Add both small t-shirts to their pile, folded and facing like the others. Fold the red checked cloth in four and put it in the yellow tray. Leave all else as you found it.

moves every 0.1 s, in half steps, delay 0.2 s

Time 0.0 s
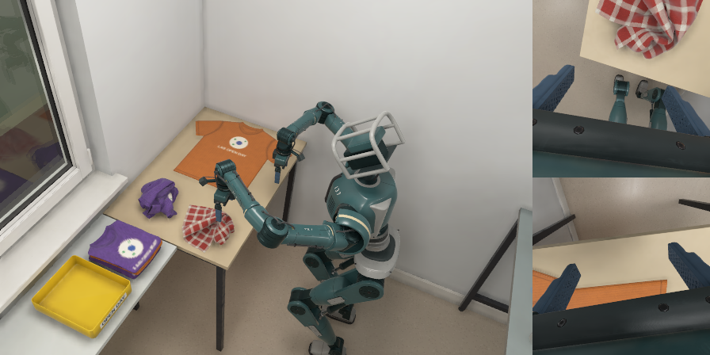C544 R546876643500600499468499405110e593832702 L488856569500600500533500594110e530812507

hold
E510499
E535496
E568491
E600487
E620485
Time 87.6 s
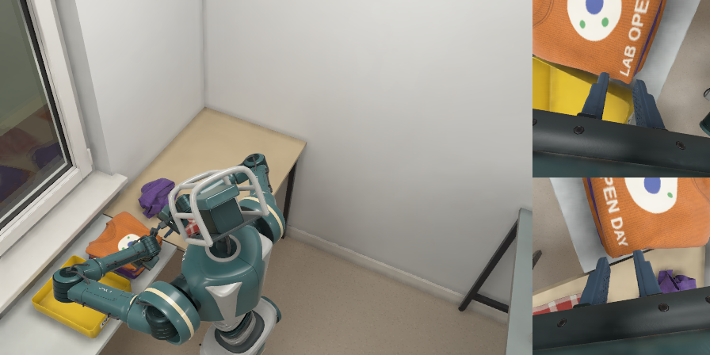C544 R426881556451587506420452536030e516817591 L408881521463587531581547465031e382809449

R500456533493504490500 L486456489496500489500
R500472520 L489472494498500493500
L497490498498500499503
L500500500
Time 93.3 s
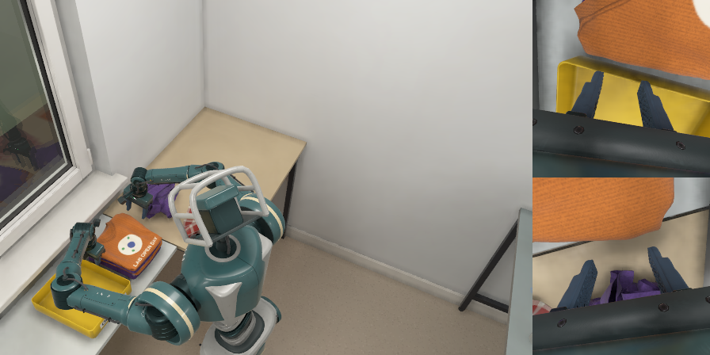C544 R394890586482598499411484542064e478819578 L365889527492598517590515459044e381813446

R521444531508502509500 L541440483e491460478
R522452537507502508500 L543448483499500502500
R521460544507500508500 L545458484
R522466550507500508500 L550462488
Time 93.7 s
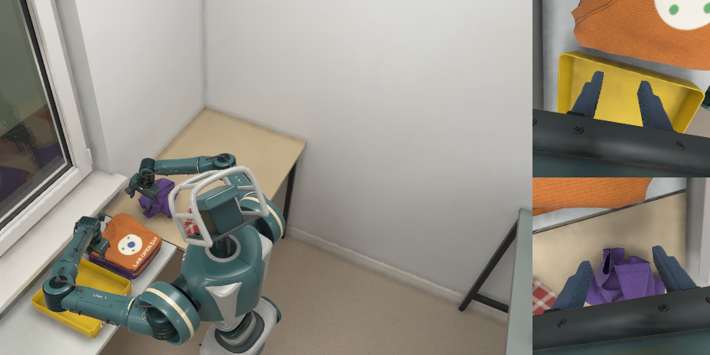C544 R399878594475597506413475541075e488813585 L373875524491598518590516459044e379806440

R523468555507500508503 L555464491497500500500
R524470561507500508500 L562468492
R524472567507500508500 L569470492497500500500
R525476572507502508500 L572472492497500500500e505478514
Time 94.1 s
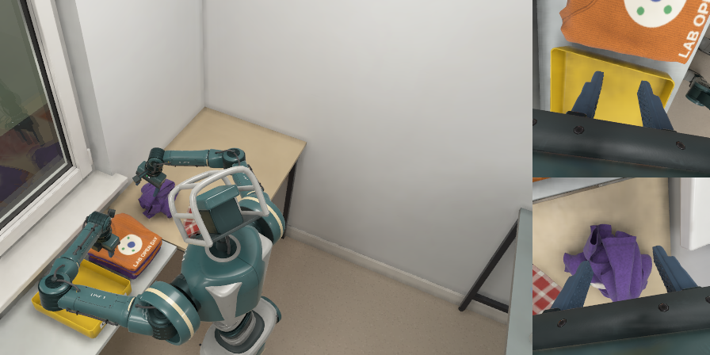C544 R404869604469594511414467540078e496810588 L384866521489598517590517459044e378801438

R525480570508502506500 L570476494497500500500e507476520
R516490545 L545488497
R505496516502500501500
hold
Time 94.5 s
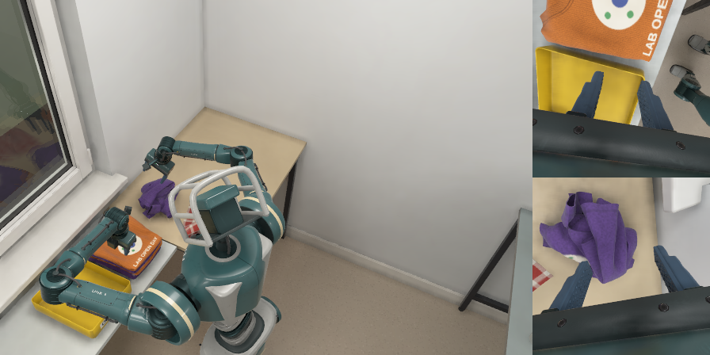C544 R410864619464592516417461539078e502808590 L399860519489598516590517459044e379796441

L498500499
hold
hold
L500500500
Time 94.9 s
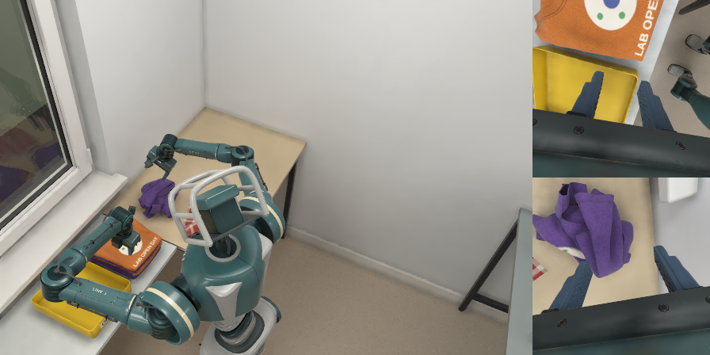C544 R410864621464592517417460539078e503808590 L401860519489598515590517459044e379795441

L502498501
hold
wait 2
R488516493502500501494
R474532488502500501488
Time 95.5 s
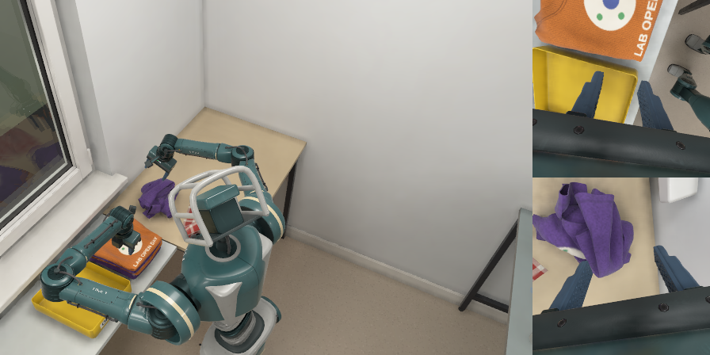C544 R410864621464592517417460539078e503808590 L401859519489598515590517459044e380795441

R469540484502500501500
R471538485500500503492
R471536485500500503500
R471536485502500501494
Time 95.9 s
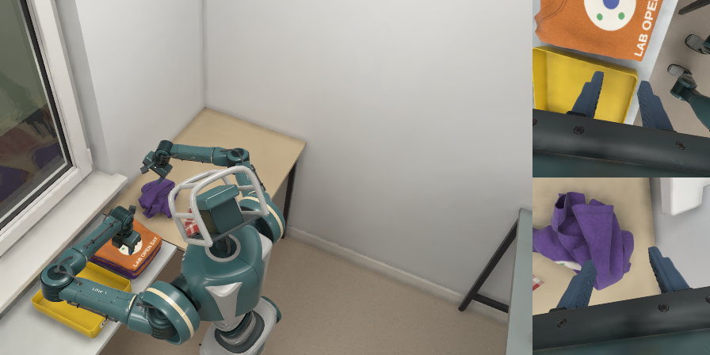C544 R405870619463591518417459538062e499810589 L401859519489598515590517459044e380795441

R469536484503500502500
R469536484500500503495
R469536484500500503500
R471534485
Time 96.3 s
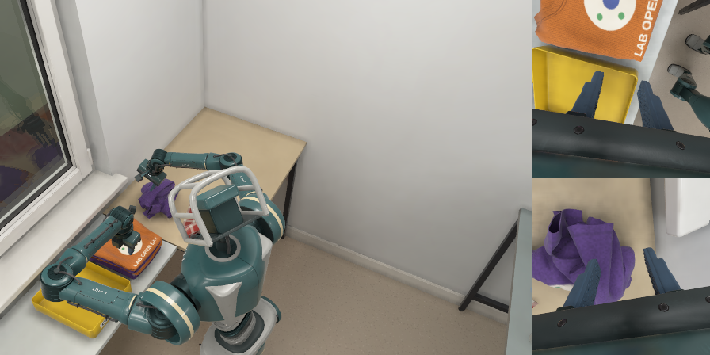C544 R399878615461590518418457538051e493814587 L401859519489598515590517459044e380795441

R482520491502500501500
R494506498
L500500500
hold
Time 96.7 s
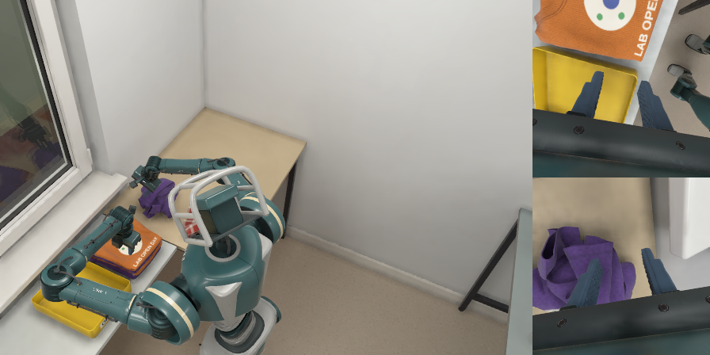C544 R394884613460590519418456538050e487818583 L401859519489598515590517459044e380795441

R502502501
R504520505500500503500
R507538510502500504500
R506544512504500505500
R503540510502498507500
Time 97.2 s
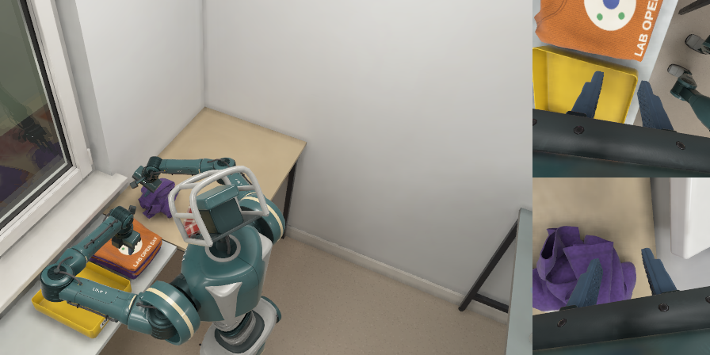C544 R394885613459589519419455538050e487819583 L401859519489598515590517459044e380795441

R502536507
R502532504502500501500
R499530502503500502500
R499528502
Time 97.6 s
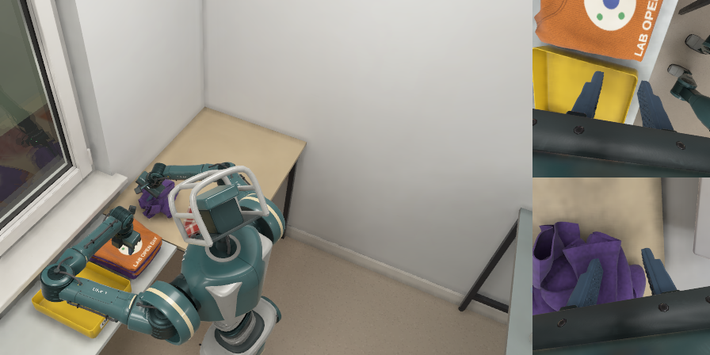C544 R395895615456588520420452537050e488824582 L401859519489598515590517459044e380795441

R498526503
R496520502
R499514502
hold
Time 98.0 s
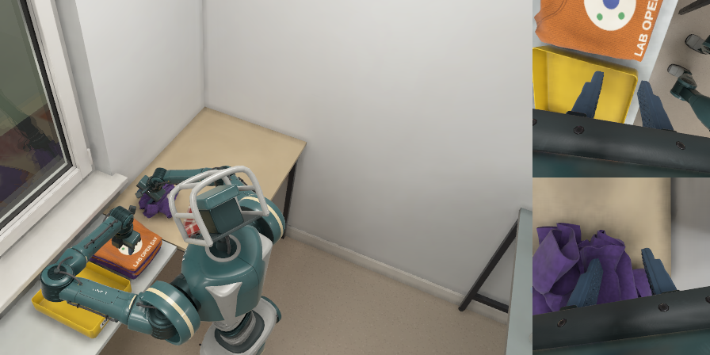C544 R395900616455587521421450536050e486827581 L401859519489598515590517459044e380795441

hold
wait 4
R500502500499500502500
R501492498498506503500
R505470496489520504500
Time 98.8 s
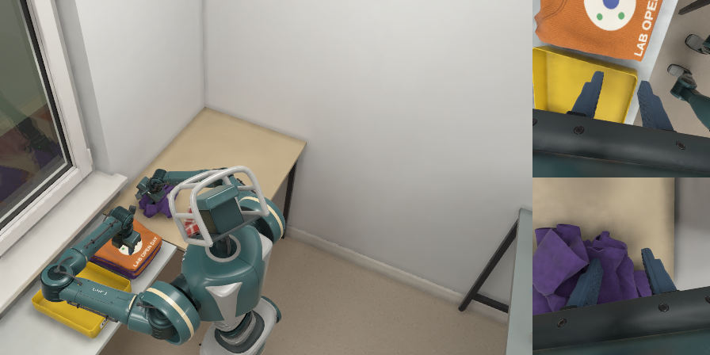C544 R395902616455587521421450536050e486828580 L401859519489598515590517459044e380795441

R508456496484530505500
R508460496482534507500
R506474495483532509500
R504486495483532509500
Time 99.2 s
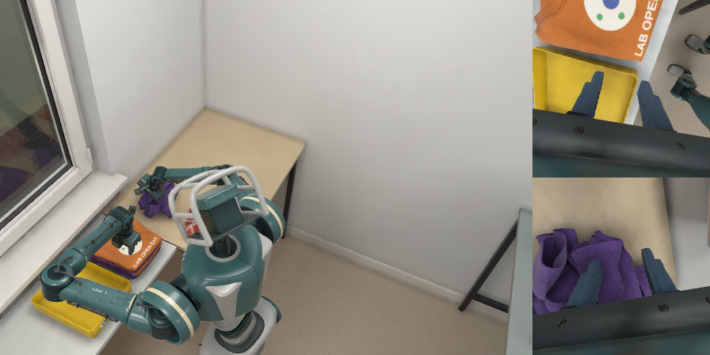C544 R395898616455587521426451546050e489825582 L401860519489598515590517459044e380795441

R502494497482534507500
R501496496482532507500
R500498497484532508500e500492503
R501498498484534508500
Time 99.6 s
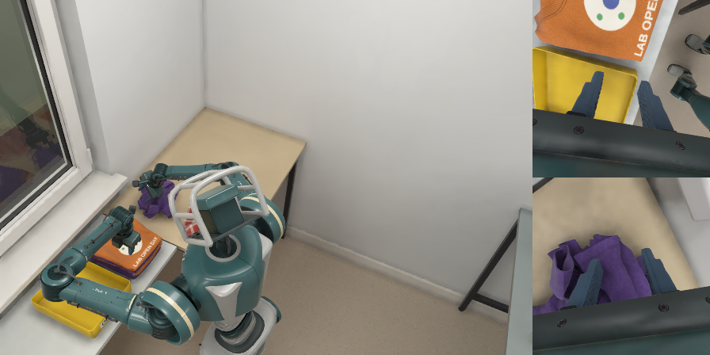C544 R397893615456587521446456571050e491824584 L401859519489598515590517459044e380795441

R501496498483534509500
R502496497483532509500 L500500500
R502498497484532508500
R501498498484532508500
